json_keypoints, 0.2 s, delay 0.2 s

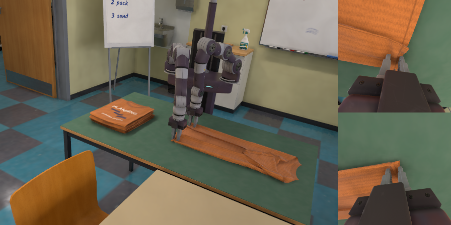R 516 -60 17, -1 0 -100, -28 -96 0, 21. L 308 8 18, 1 0 -100, -28 -96 0, 24. Base. Camera 1962 118 820, -90 -15 -41, -20 97 10
{"right": {"points": [516.8, -60.2, 137.3, 521.6, -40.6, 17.2, 510.0, -80.1, 17.4]}, "left": {"points": [306.2, 8.8, 137.8, 301.7, -12.6, 17.8, 314.0, 29.5, 17.9]}, "base": [0.0, 0.0, 0.000]}

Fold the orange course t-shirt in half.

{"right": {"points": [517.7, -55.0, 134.5, 522.2, -36.1, 14.5, 511.1, -74.3, 14.6]}, "left": {"points": [309.1, 15.3, 135.5, 305.3, -0.5, 15.6, 314.3, 30.2, 15.5]}, "base": [0.0, -0.2, 0.000]}
